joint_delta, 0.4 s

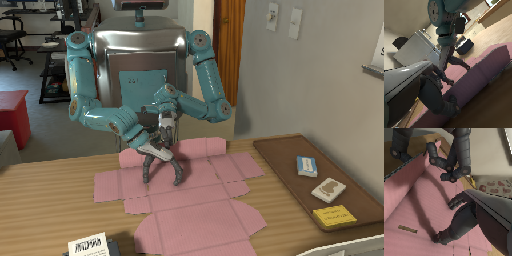R joints 64 -1 -35 64 48 -75 -46, 617 24 15, 15 -2 -99, 22 97 1, 79, tips 12 0 124, 18 97 124, 4 92 125. L joints 39 16 -55 124 -20 -88 53, 519 51 55, 45 -1 -89, -89 2 -45, 28, tips 17 -17 106, 16 -77 108, 6 -43 75. Torso joints 215. Base. Camera 1363 -26 593, -87 17 -47, 18 98 1

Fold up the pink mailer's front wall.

R497496493470496505488497t503500500i503497501m501499500 L520574569502609539481501t499500499i499500499m500500500 B500500500
